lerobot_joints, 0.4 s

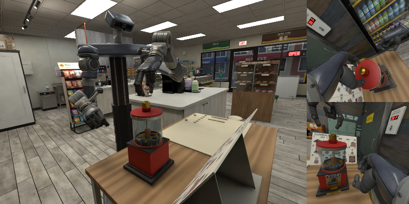R joints 56 9 -49 105 44 -52 -3, 537 -149 1086, 35 55 -76, 92 -6 38, 8, tips 17 31 106, 18 64 108, 7 43 74, -10 40 66, -21 39 59. L joints 14 78 -53 66 69 -81 -11, 602 4 1233, 0 0 -100, -58 81 0, 50, tips 15 -14 124, 24 -80 125, 6 -79 125, -10 -40 66, -21 -39 60. Torso joints 747. Base. Camera 1130 -170 1314, -91 35 -22, 37 93 -4
{"right_j1.pos": 56.3, "right_j2.pos": 8.8, "right_j3.pos": -49.0, "right_j4.pos": 104.8, "right_j5.pos": 44.2, "right_j6.pos": -52.2, "right_j7.pos": -2.8, "right_grip.pos": 8, "right_thumb_x.pos": 17.4, "right_thumb_y.pos": 30.6, "right_thumb_z.pos": 106.2, "right_index_x.pos": 17.9, "right_index_y.pos": 63.6, "right_index_z.pos": 107.8, "right_middle_x.pos": 6.5, "right_middle_y.pos": 43.1, "right_middle_z.pos": 74.0, "right_ring_x.pos": -9.7, "right_ring_y.pos": 40.4, "right_ring_z.pos": 65.9, "right_little_x.pos": -21.0, "right_little_y.pos": 39.5, "right_little_z.pos": 59.2, "left_j1.pos": 13.6, "left_j2.pos": 78.2, "left_j3.pos": -52.9, "left_j4.pos": 66.4, "left_j5.pos": 69.1, "left_j6.pos": -80.8, "left_j7.pos": -11.3, "left_grip.pos": 53, "left_thumb_x.pos": 15.2, "left_thumb_y.pos": -14.1, "left_thumb_z.pos": 124.3, "left_index_x.pos": 24.0, "left_index_y.pos": -79.8, "left_index_z.pos": 125.0, "left_middle_x.pos": 6.0, "left_middle_y.pos": -79.3, "left_middle_z.pos": 125.4, "left_ring_x.pos": -9.6, "left_ring_y.pos": -40.1, "left_ring_z.pos": 65.9, "left_little_x.pos": -21.4, "left_little_y.pos": -38.8, "left_little_z.pos": 59.8, "t1.pos": 747.4, "forward.pos": 0.0, "left.pos": 0.0, "turn_left.pos": 0.0}

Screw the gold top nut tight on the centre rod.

{"right_j1.pos": 56.3, "right_j2.pos": 8.9, "right_j3.pos": -49.0, "right_j4.pos": 104.8, "right_j5.pos": 44.3, "right_j6.pos": -52.2, "right_j7.pos": -2.9, "right_grip.pos": 8, "right_thumb_x.pos": 18.0, "right_thumb_y.pos": 30.2, "right_thumb_z.pos": 105.9, "right_index_x.pos": 17.9, "right_index_y.pos": 64.2, "right_index_z.pos": 107.7, "right_middle_x.pos": 6.5, "right_middle_y.pos": 43.2, "right_middle_z.pos": 74.1, "right_ring_x.pos": -9.7, "right_ring_y.pos": 40.4, "right_ring_z.pos": 66.1, "right_little_x.pos": -20.8, "right_little_y.pos": 39.5, "right_little_z.pos": 59.2, "left_j1.pos": 25.3, "left_j2.pos": 74.6, "left_j3.pos": -52.1, "left_j4.pos": 88.2, "left_j5.pos": 71.6, "left_j6.pos": -88.6, "left_j7.pos": -2.7, "left_grip.pos": 53, "left_thumb_x.pos": 15.3, "left_thumb_y.pos": -14.2, "left_thumb_z.pos": 124.3, "left_index_x.pos": 24.0, "left_index_y.pos": -79.8, "left_index_z.pos": 125.0, "left_middle_x.pos": 6.1, "left_middle_y.pos": -79.9, "left_middle_z.pos": 125.1, "left_ring_x.pos": -9.6, "left_ring_y.pos": -40.2, "left_ring_z.pos": 66.1, "left_little_x.pos": -21.4, "left_little_y.pos": -38.9, "left_little_z.pos": 59.7, "t1.pos": 747.7, "forward.pos": 0.0, "left.pos": 0.0, "turn_left.pos": 0.0}
